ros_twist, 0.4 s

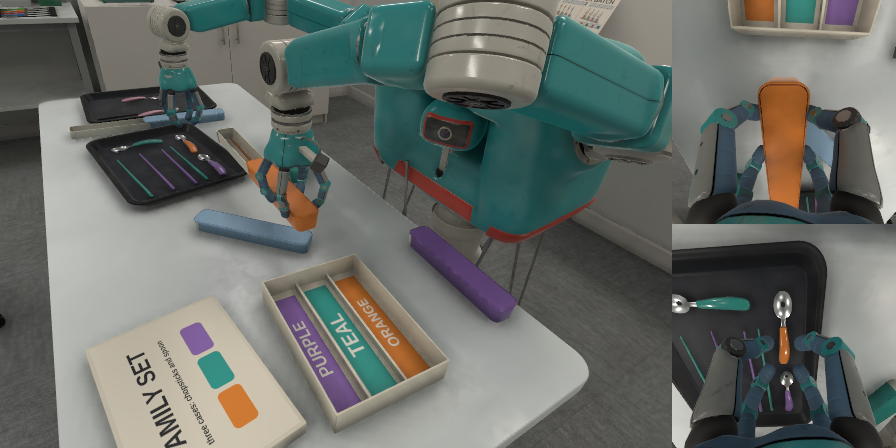R 461 -517 72, 0 0 -100, -77 64 0, 35, tips 0 -24 124, 24 0 123, 0 24 123, -24 0 123. L 406 -25 98, -1 0 -100, 71 70 -1, 57, tips 0 35 123, 35 0 122, 0 -35 122, -35 0 122. Base. Camera 663 496 455, -45 -68 -57, -85 52 6

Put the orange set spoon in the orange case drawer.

right_twist: {linear: {x: 0.000, y: 0.000, z: -0.011}, angular: {x: 0.00, y: 0.00, z: 0.00}}
right_gripper: {position: 0.035}
right_thumb: {thumb_x: 0.000, thumb_y: 0.000, thumb_z: 0.000}
right_index: {index_x: 0.000, index_y: 0.000, index_z: 0.000}
right_middle: {middle_x: 0.000, middle_y: 0.000, middle_z: 0.000}
right_ring: {ring_x: 0.000, ring_y: 0.000, ring_z: 0.000}
left_twist: {linear: {x: 0.000, y: 0.000, z: 0.000}, angular: {x: 0.00, y: 0.00, z: 0.00}}
left_gripper: {position: 0.042}
left_thumb: {thumb_x: 0.000, thumb_y: 0.000, thumb_z: 0.000}
left_index: {index_x: 0.000, index_y: 0.000, index_z: 0.000}
left_middle: {middle_x: 0.000, middle_y: 0.000, middle_z: 0.000}
left_ring: {ring_x: 0.000, ring_y: 0.000, ring_z: 0.000}
cmd_vel: {linear: {x: 0.000, y: 0.000}, angular: {z: 0.000}}
